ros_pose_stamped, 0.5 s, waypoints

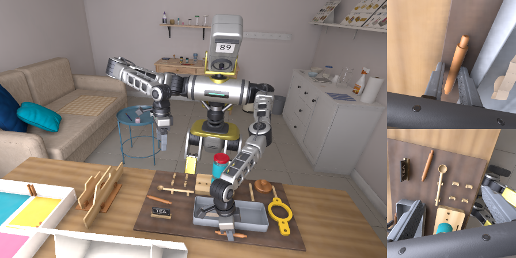R 381 -191 238, 9 0 -100, -86 -50 -8, 91. L 583 132 24, -2 26 -97, -100 -7 0, 22. Base. Camera 1109 69 720, -87 -15 -48, -19 98 4
right_pose: {position: {x: 0.3811, y: -0.1905, z: 0.2381}, orientation: {x: -0.864, y: 0.501, z: -0.040, w: 0.024}}
right_gripper: {position: 0.0914}
left_pose: {position: {x: 0.5834, y: 0.1318, z: 0.0236}, orientation: {x: -0.726, y: 0.675, z: 0.095, w: 0.089}}
left_gripper: {position: 0.0223}
base: {forward: 0.0000, left: 0.0000, turn_left: 0.000}

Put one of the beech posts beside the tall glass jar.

left_pose: {position: {x: 0.5832, y: 0.1317, z: 0.0236}, orientation: {x: -0.726, y: 0.676, z: 0.094, w: 0.090}}
left_gripper: {position: 0.0003}
base: {forward: -0.0001, left: 0.0000, turn_left: 0.000}
